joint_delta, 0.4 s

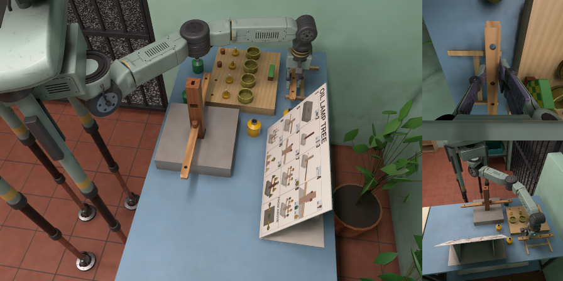R joints -32 92 91 45 88 91 98, 908 123 69, 0 0 -100, -94 35 0, 23. Torso joints 617. Base. Camera 454 -759 1033, 8 57 -82, 98 -18 -4

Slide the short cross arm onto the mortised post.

R423549467727464541346492 B500500500
